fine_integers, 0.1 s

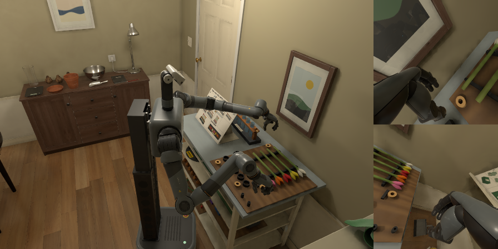R 534 -309 211, -2 0 -100, 100 1 -2, 25, tips 17 26 123, 25 67 125, 6 68 125, -13 40 67. L 741 303 170, -1 5 -100, -98 -18 0, 48, tips 17 -15 123, 27 -79 125, 6 -80 125, -13 -41 67. Base. Camera 182 -1159 1186, -2 83 -56, 100 3 0
53443,-30863,21145,-22075,-22188,187,2519,1676,2567,12314,2534,6715,12491,560,6758,12473,-1312,4045,6686,74053,30310,17004,-23894,19897,694,4844,1685,-1455,12328,2651,-7932,12453,560,-7967,12466,-1313,-4056,6660,0,0,0

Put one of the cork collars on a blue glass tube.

53455,-30840,21173,-22069,-22187,183,2515,1689,2592,12317,2546,6710,12493,560,6841,12471,-1330,4039,6621,75412,28462,13217,-23841,20366,10,4876,1692,-1433,12328,2605,-7954,12454,560,-7982,12389,-1332,-4052,6606,-3,1,2
